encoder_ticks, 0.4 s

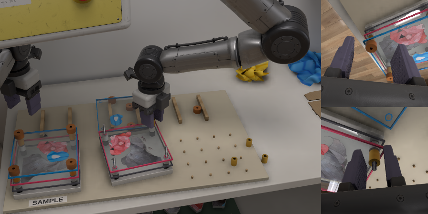R joints -28 50 -44 130 9 -75 30, 96 -244 886, 0 0 -100, 50 -87 0, 28. L joints -25 7 -38 133 -10 -109 -10, 164 76 965, 0 0 -100, -71 -71 0, 56. Torso joints 633. Base. Camera -801 46 1628, 76 -26 -60, -33 -94 0
1725,2611,1546,3524,2147,1191,2384,28,1766,2128,1610,3563,1931,808,1929,56,633,0,0,2048

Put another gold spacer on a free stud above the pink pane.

1635,2732,1599,3592,2159,1250,2448,31,1766,2128,1610,3563,1931,807,1929,56,633,0,0,2048
